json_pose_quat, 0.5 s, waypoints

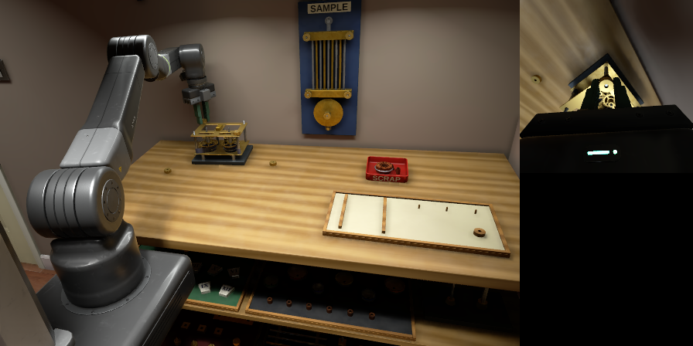R 816 114 124, 0 0 -100, 88 -47 0, 22. Base. Camera -381 -472 592, 84 27 -47, 27 -96 -8
{"arm": {"position": [0.816, 0.114, 0.124], "rotation": [0.001, 0.858, 0.513, 0.001], "gripper": 0.022}, "base": [0.000, 0.000, 0.000]}

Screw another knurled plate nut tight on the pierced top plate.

{"arm": {"position": [0.816, 0.115, 0.124], "rotation": [0.001, 0.859, 0.512, 0.000], "gripper": 0.037}}
